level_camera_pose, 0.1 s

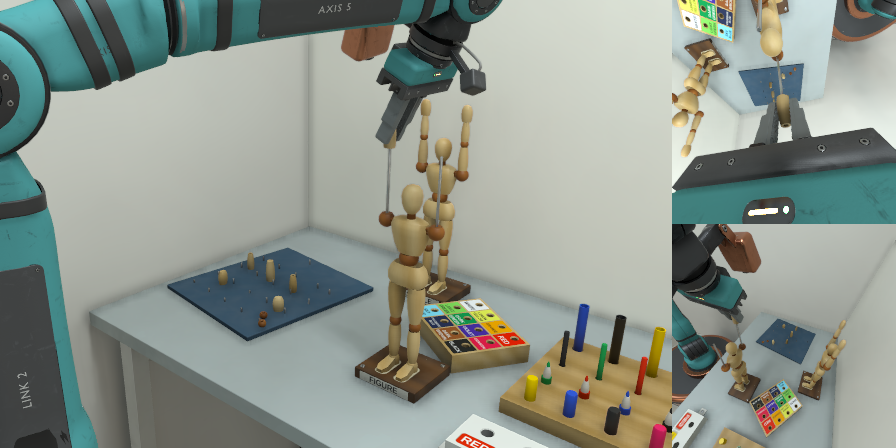R 79 201 921, -34 90 28, -64 0 -77, 17. Camera 577, 1 34 94, 100 -2 0
R520550480466590528436500423017

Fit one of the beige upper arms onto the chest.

R520555480466590528436500423000
